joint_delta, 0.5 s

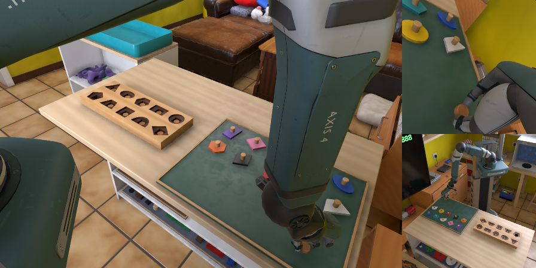R joints 90 59 113 -29 0, 75 -507 38, 0 0 -100, 0 -100 0, 10, tips 15 28 124, 15 62 125, 6 44 71. Torso joints 729. Base. Camera -133 -208 559, 74 -18 -64, -20 -98 5

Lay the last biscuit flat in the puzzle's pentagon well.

R399435616449500496t500502499i500498499m500500500 B500500500
